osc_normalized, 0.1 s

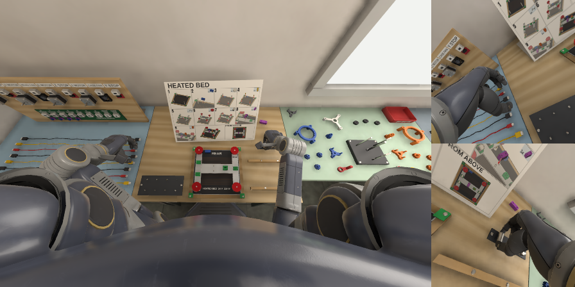R 425 -255 23, 1 -1 -100, 100 -2 1, 9, tips 15 29 124, 15 63 125, 6 44 66, -10 40 58, -21 40 53. L 324 341 151, 0 0 -100, -100 1 0, 44, tips 15 -17 124, 24 -76 126, 6 -76 125, -10 -40 66, -22 -39 60. Base. Head 0 63. Camera 95 0 685, 45 0 -89, 0 -100 0

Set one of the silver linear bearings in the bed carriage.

[-0.002, 0.001, 0.093, 0.000, 0.000, 0.000, 1.00, 0.000, 0.000, 0.000, 0.000, 0.000, 0.000, 0.000, 0.000, -0.009, 0.000, 0.000, 0.000, 0.000, 0.000, 0.000, 0.000, 0.000, 0.000, 0.000, 0.000, 0.000, 0.10, 0.000, 0.000, 0.000, 0.000, 0.000, 0.000, 0.000, 0.000, 0.000, 0.000, 0.000, 0.000, 0.000, 0.000, 0.000, 0.000, 0.000, 0.000, 0.000, 0.000]
